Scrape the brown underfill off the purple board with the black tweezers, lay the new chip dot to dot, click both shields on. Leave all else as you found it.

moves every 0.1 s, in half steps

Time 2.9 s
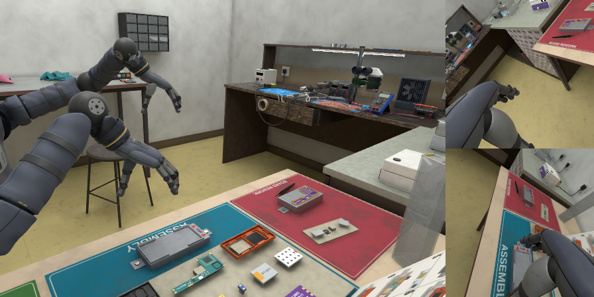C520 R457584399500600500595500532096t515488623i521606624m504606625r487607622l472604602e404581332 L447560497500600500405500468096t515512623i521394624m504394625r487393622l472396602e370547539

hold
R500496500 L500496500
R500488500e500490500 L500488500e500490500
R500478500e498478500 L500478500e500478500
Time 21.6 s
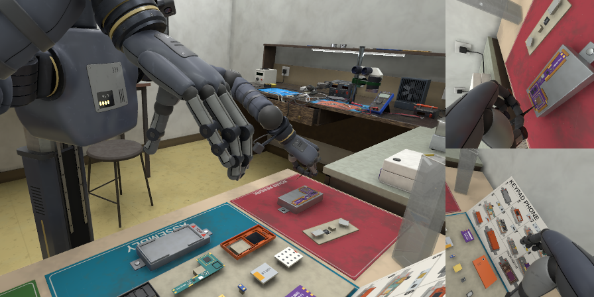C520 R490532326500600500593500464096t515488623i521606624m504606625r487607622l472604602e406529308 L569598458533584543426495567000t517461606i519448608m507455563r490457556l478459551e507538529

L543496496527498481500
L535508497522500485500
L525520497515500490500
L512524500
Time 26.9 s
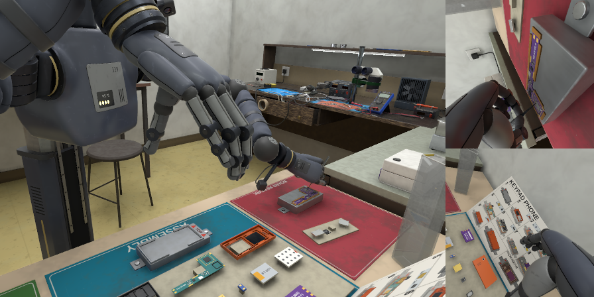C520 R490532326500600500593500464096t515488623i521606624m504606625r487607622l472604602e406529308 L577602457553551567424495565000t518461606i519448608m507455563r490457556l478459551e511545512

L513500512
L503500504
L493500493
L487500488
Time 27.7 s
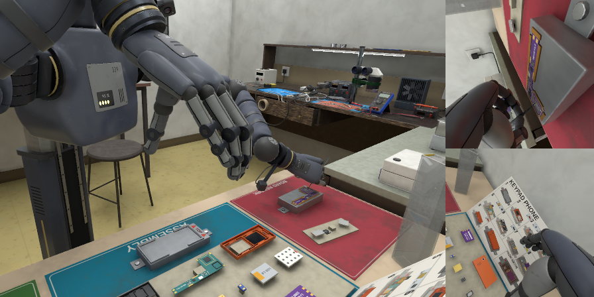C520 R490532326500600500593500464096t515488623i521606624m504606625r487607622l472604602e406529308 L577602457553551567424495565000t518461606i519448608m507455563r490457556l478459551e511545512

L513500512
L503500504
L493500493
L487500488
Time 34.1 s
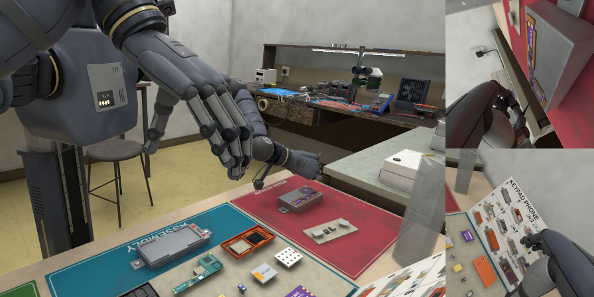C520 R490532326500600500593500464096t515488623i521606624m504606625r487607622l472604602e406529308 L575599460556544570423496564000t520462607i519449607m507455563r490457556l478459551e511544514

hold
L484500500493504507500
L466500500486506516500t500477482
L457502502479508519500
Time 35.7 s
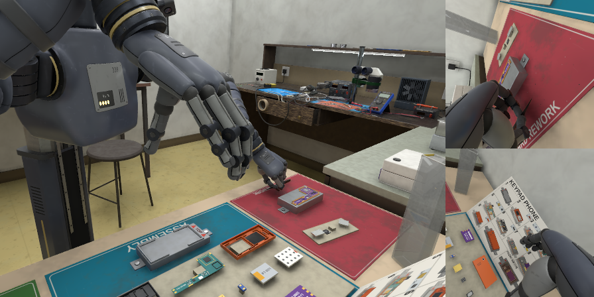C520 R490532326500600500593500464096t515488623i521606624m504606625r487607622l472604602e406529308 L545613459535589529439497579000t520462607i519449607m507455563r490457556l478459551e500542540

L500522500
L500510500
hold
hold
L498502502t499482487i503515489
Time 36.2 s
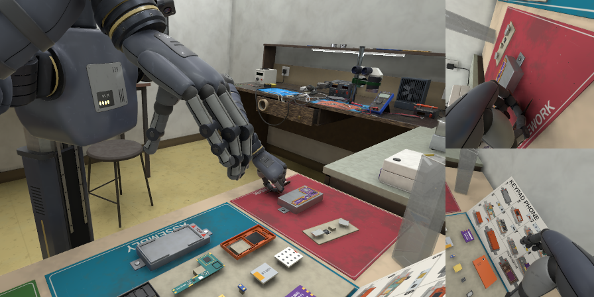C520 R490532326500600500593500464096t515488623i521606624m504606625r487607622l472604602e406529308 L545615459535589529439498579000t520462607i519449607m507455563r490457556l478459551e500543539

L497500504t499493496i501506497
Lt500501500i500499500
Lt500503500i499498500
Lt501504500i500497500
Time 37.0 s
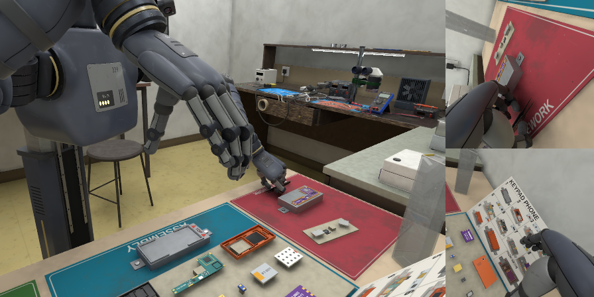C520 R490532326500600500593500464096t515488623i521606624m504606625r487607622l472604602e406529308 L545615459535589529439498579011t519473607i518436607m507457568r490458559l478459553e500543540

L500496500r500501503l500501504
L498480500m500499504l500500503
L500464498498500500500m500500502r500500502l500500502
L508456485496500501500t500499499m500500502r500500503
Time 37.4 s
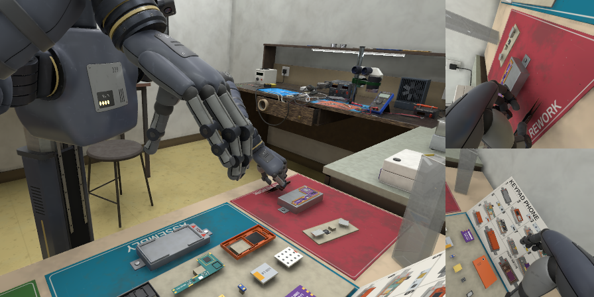C520 R490532326500600500593500464096t515488623i521606624m504606625r487607622l472604602e406529308 L545609459535589529439498579012t518472607i517434608m507457573r490459562l478460558e500541541

L516456468495502505500
L528472441490502513500r500500502l501500501e532484458
L539490418486502516500r500500502
L544496409485504518500
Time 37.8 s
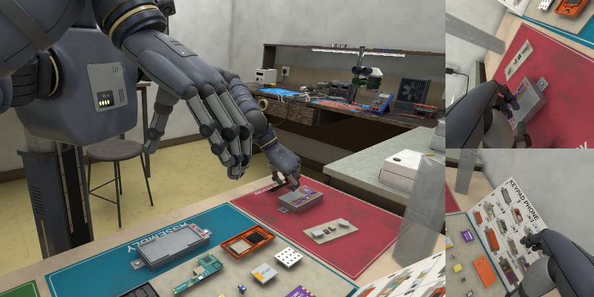C520 R490532326500600500593500464096t515488623i521606624m504606625r487607622l472604602e406529308 L552605444526594521441499581011t518471606i517434608m507457574r490459565l479460559e506539532

L544498409484504518500r500501501l500501501
L544498409484504518500
L544496409484504518500
L544498409484504518500
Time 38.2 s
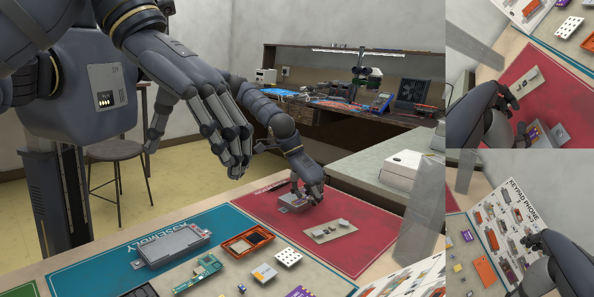C520 R490532326500600500593500464096t515488623i521606624m504606625r487607622l472604602e406529308 L561604423512599509444500583011t518471606i517434608m507457574r490460566l478461560e512540515

L544500413484504516500
L538504422484502514500
L530512437488502513500
L519522466493502505500
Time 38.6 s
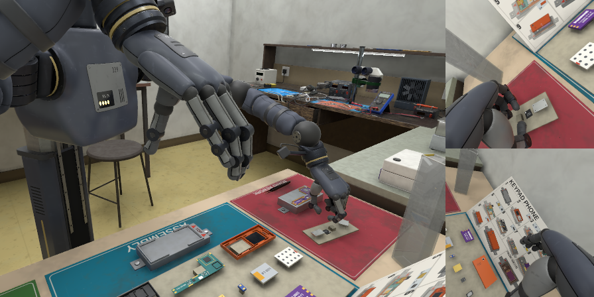C520 R490532326500600500593500464096t515488623i521606624m504606625r487607622l472604602e406529308 L568606406501600499445501584011t518471606i517434608m507457574r490460566l478461560e514543496

L508526489
L500518500
L500506502
hold
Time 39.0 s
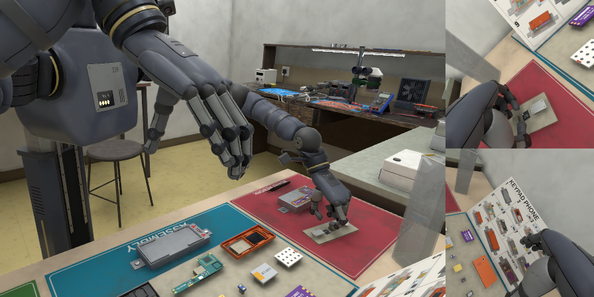C520 R490532326500600500593500464096t515488623i521606624m504606625r487607622l472604602e406529308 L569609406502600498445502584011t518471606i517434608m507457574r490460566l478461560e513545493

hold
L503510496500500502500
L507520491
L505520493
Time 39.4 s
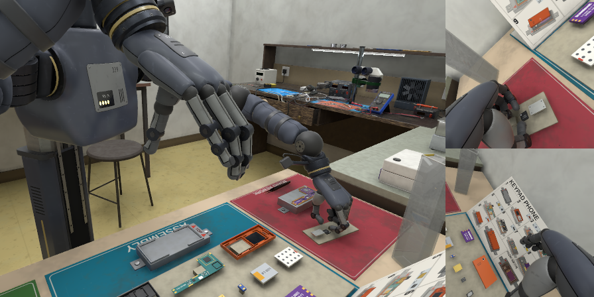C520 R490532326500600500593500464096t515488623i521606624m504606625r487607622l472604602e406529308 L569612405501600498445502584011t518471606i517434608m507457574r490460566l478461560e513547491

L503516496
L502514500
L500514502500498500500
Le502496498
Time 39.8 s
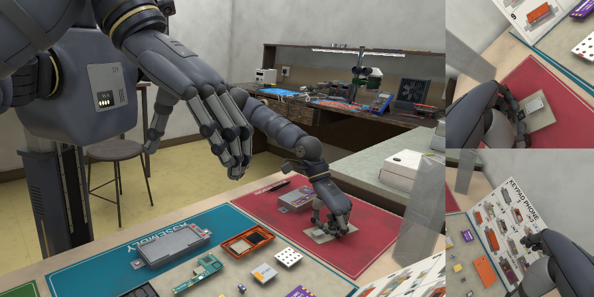C520 R490532326500600500593500464096t515488623i521606624m504606625r487607622l472604602e406529308 L570615405501600498445502583011t518471606i517435607m507457574r490460566l478461560e512549490

L500504500
hold
hold
Lt500496501i501504501
L500502500
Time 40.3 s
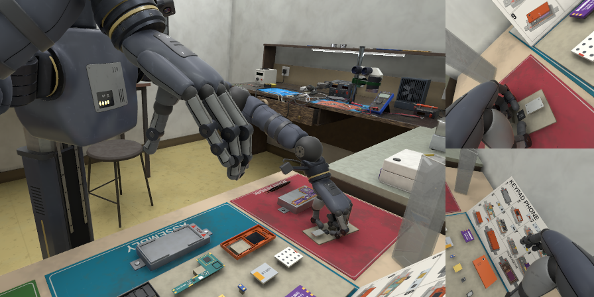C520 R490532326500600500593500464096t515488623i521606624m504606625r487607622l472604602e406529308 L570615405501600498445502583010t518471606i518435607m507457574r490460566l478461560e513548490

Li501505500
Lt500497500i500504500
hold
Lt500498500
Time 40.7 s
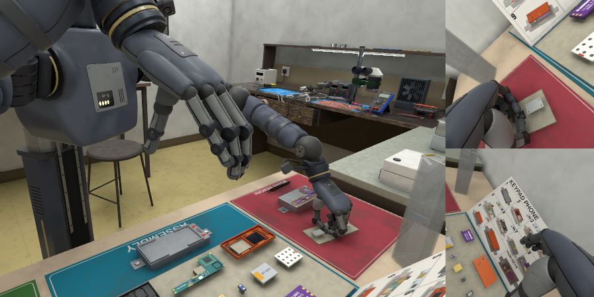C520 R490532326500600500593500464096t515488623i521606624m504606625r487607622l472604602e406529308 L570615405501600498445502583004t518467606i518440608m507457574r490460566l478461560e513548490

Lt500502500
Lt500499499i500503499m500500498r500500498l501499499
Lt500498498i500504498m500500497r500500497l501500497
Li501504498m500500497
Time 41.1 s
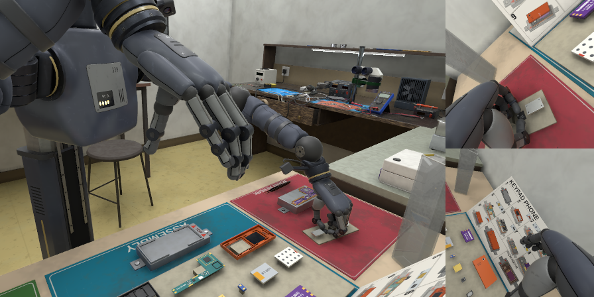C520 R490532326500600500593500464096t515488623i521606624m504606625r487607622l472604602e406529308 L570615405501600498445502583004t518467606i518441608m507456573r490460565l479461559e513548489

Lt501497499m500500497r500500497l501500497
Lt500497499m500500497r500500497l501500497
Lm500500497
Lm500500497r500500497l500500498
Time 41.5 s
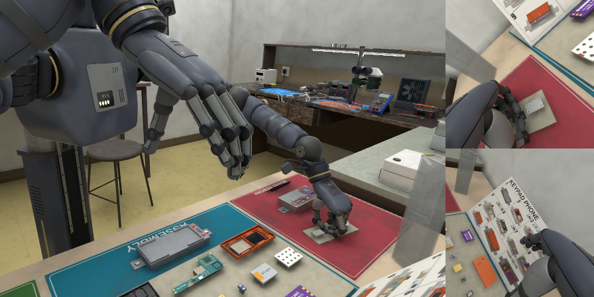C520 R490532326500600500593500464096t515488623i521606624m504606625r487607622l472604602e406529308 L570615405501600498445502583003t518467606i519441608m507456569r490460561l479461555e513548489

hold
Lm500500497r500499498l500499499
hold
L498500500
L498490500m500499499r499499499l500499499
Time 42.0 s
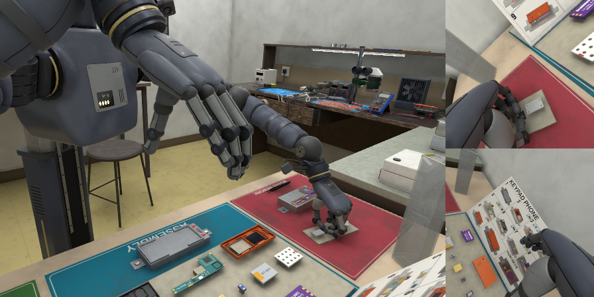C520 R490532326500600500593500464096t515488623i521606624m504606625r487607622l472604602e406529308 L570615405501600498445502583003t517467606i519441608m507456565r491460559l479460553e513547490

L500476502
L501456508
L499446520r500499499
L499462554500498500500
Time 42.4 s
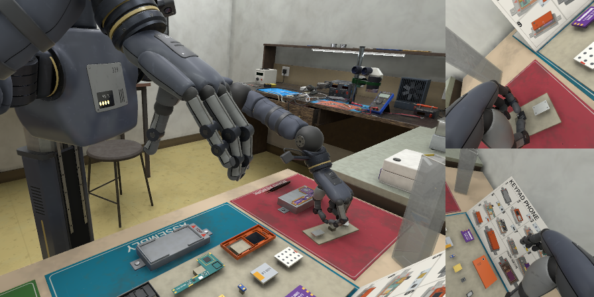C520 R490532326500600500593500464096t515488623i521606624m504606625r487607622l472604602e406529308 L569607407501600498445502583004t517467607i519441608m507455565r490459558l478459553e514544494

L498486591500496500500
L496500606500494500500e489490597
L496502608500494500500e483488595
L496500606500494502500e478490588
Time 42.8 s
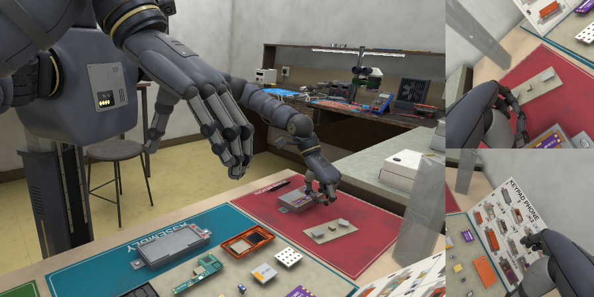C520 R490532326500600500593500464096t515488623i521606624m504606625r487607622l472604602e406529308 L569605429502600498441502581004t517467607i519441608m507455565r490458557l479459552e512541515

L495500602500494502500
L496500592
L498506576502496500500
L500514546
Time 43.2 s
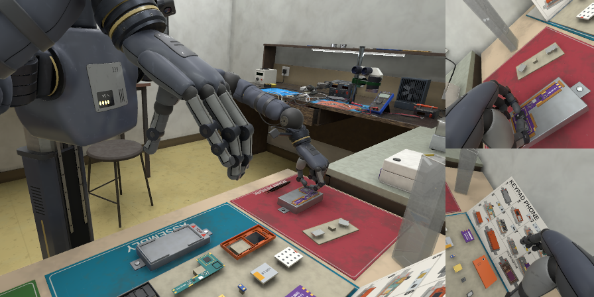C520 R490532326500600500593500464096t515488623i521606624m504606625r487607622l472604602e406529308 L569605449501600499438502579004t517467607i519441608m507455565r490458557l479459552e506540531

L500522516
L500516502
hold
L500500500
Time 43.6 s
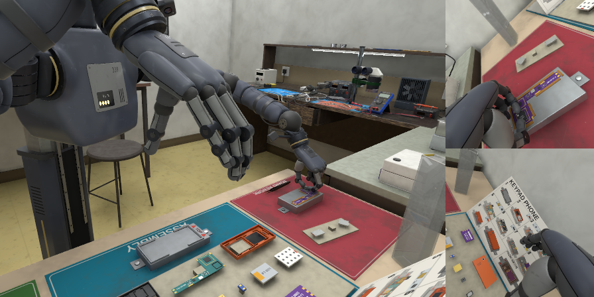C520 R490532326500600500593500464096t515488623i521606624m504606625r487607622l472604602e406529308 L569609451501600499438502578004t517467607i519441608m507455565r490458557l479459552e505541532

hold
hold
L500502498500498500500
L500506498500496500500
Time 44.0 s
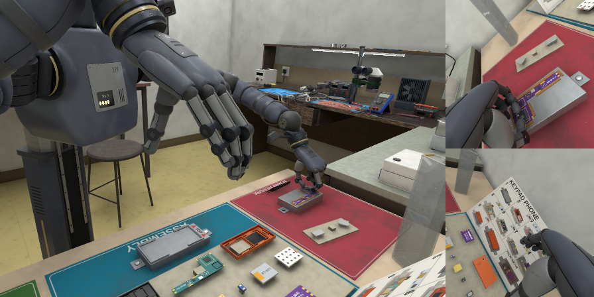C520 R490532326500600500593500464096t515488623i521606624m504606625r487607622l472604602e406529308 L569609451501600499437502578004t517467607i519441608m507455565r490458557l479459552e505541531

hold
hold
hold
hold
L502498500t501496498i500504499r500499500
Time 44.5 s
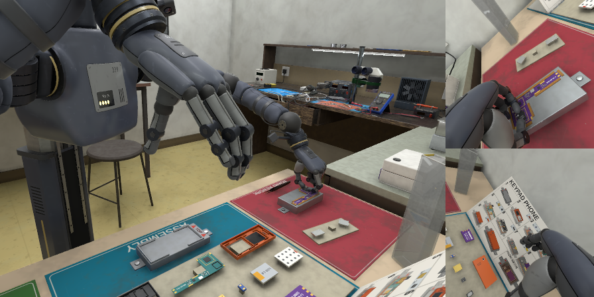C520 R490532326500600500593500464096t515488623i521606624m504606625r487607622l472604602e406529308 L569609451501600499437502577004t517467607i519441608m507455565r490458557l479459552e505541531

L502498500498500500500
hold
hold
hold
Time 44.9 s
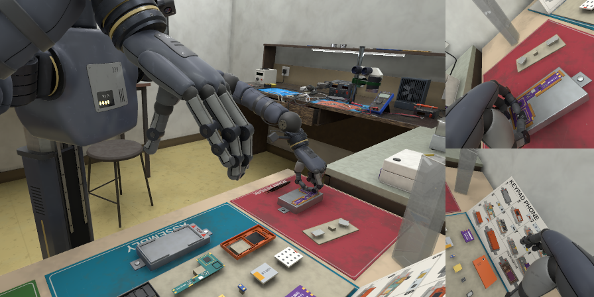C520 R490532326500600500593500464096t515488623i521606624m504606625r487607622l472604602e406529308 L569609451501600498437502577004t518467607i518441608m507455565r490458558l479459552e505541531

L498500500500508500500
L498500500502514500500
hold
L500500500500504500500
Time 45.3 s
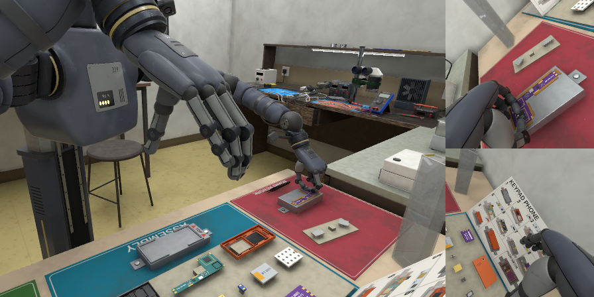C520 R490532326500600500593500464096t515488623i521606624m504606625r487607622l472604602e406529308 L569609451501600499442502581004t518467607i518441608m507455565r490458558l479459552e505542531

hold
hold
Lt500497498i501503498
Lt500499499i500501499
Lt500501500i500499500
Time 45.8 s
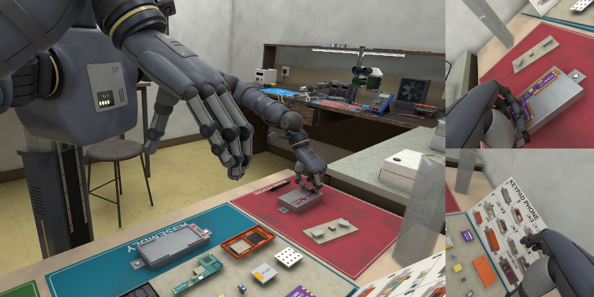C520 R490532326500600500593500464096t515488623i521606624m504606625r487607622l472604602e406529308 L569609451501600499442502582004t518467606i518441608m507455565r490458558l479459552e505542531

Lt500503500i500498500
Lt500504500i500496500
Lt500502500m500501504r500501502l500501502
Lm500500506r500502504
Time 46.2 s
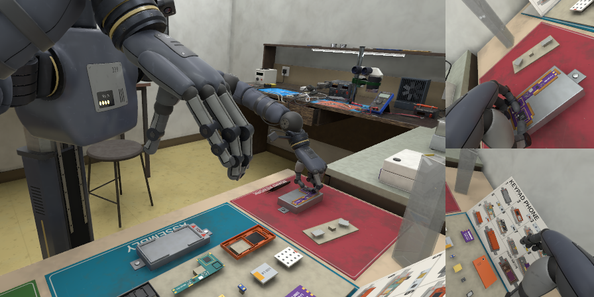C520 R490532326500600500593500464096t515488623i521606624m504606625r487607622l472604602e406529308 L569609451501600499442502582009t518470606i518437608m507456565r490458558l479459553e505542531

Lm500501507r500501503l500501505
Lm500500505
Lm499500504r500500502l501501504
Lt499500500
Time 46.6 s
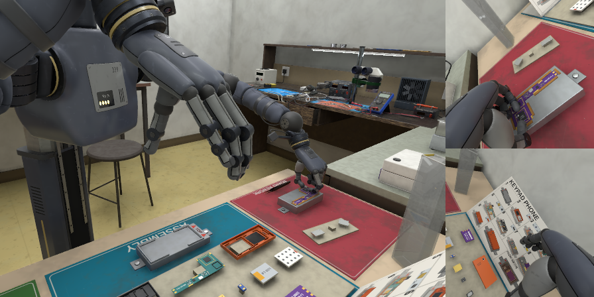C520 R490532326500600500593500464096t515488623i521606624m504606625r487607622l472604602e406529308 L569609451501600499442502582008t518470606i518437608m506456573r490459562l479461558e505542531

Lr500500502
Lr500500502l500500501
L500496500t500503500i499497499r500500502
L500484498r500500502
L500472488t500502500
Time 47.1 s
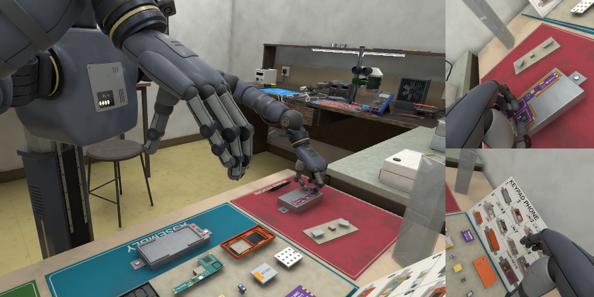C520 R490532326500600500593500464096t515488623i521606624m504606625r487607622l472604602e406529308 L569607451501600499442502582012t517473606i517434607m506456574r490459565l479461559e506541531

L495478459500502500500i500499500r500501501e515488478
L489490428500506500500
L489496412500508500500
L488498408500508500500
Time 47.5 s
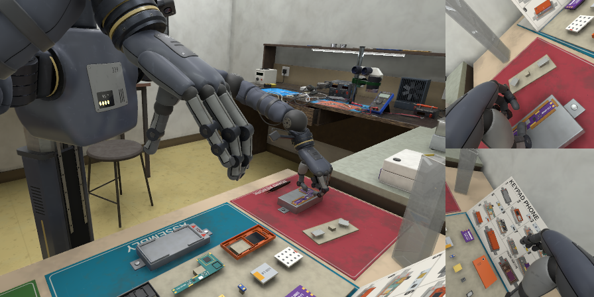C520 R490532326500600500593500464096t515488623i521606624m504606625r487607622l472604602e406529308 L567605435501600499446502584013t517473606i518434607m506456574r490460566l479461559e509541523

L488500406500506500500
L486500405500506500500
L486500405500508500500e516500423
L488500408500508500500
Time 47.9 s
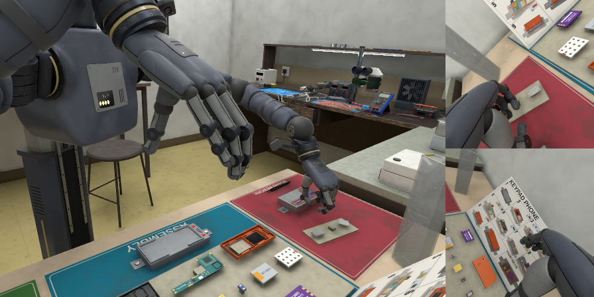C520 R490532326500600500593500464096t515488623i521606624m504606625r487607622l472604602e406529308 L563605414500600499451501587013t517473606i518434607m506456574r490460566l479461559e513542506

L490504420498506500500
L492512438498504500500
L494520467500502498500
L497524490
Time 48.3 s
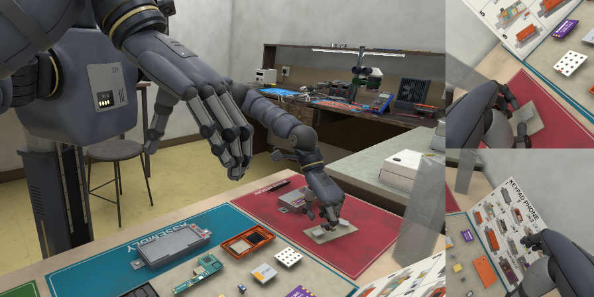C520 R490532326500600500593500464096t515488623i521606624m504606625r487607622l472604602e406529308 L562608402501600499453501588013t517473606i518434607m506456574r490460566l479461559e514544494

L500516500
hold
L500500500
hold
L500502500
L503508496
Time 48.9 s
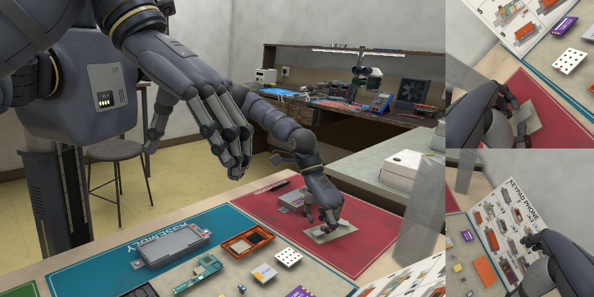C520 R490532326500600500593500464096t515488623i521606624m504606625r487607622l472604602e406529308 L562610402501600499453502588013t517473606i518434607m506456574r490460566l479461559e513545493

L505514491500502502500
L503516492
L501514496
L500508500
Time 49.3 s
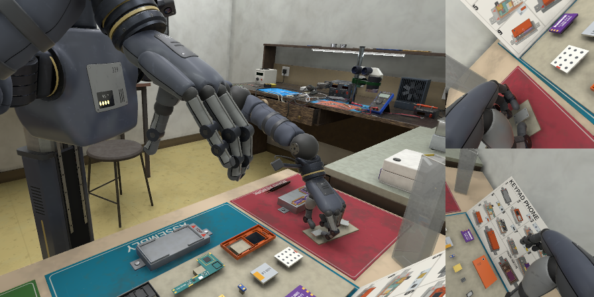C520 R490532326500600500593500464096t515488623i521606624m504606625r487607622l472604602e406529308 L563613401500600499454501589013t517473606i518434607m506456574r490460566l479461559e513547490

hold
hold
hold
Lt500495500i500505500
L502498500500500498500
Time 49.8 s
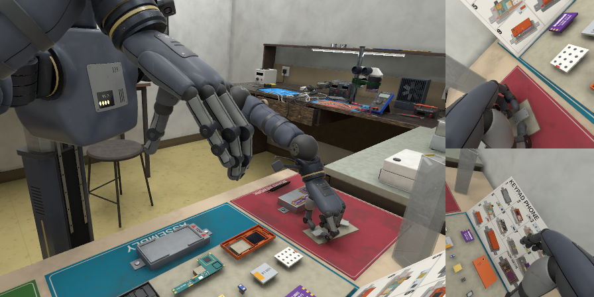C520 R490532326500600500593500464096t515488623i521606624m504606625r487607622l472604602e406529308 L562613401500600498454501589012t517472606i518434608m506456574r490460566l479461559e513547490

hold
Lt500498500i500503500
hold
Lt500499500i500502500
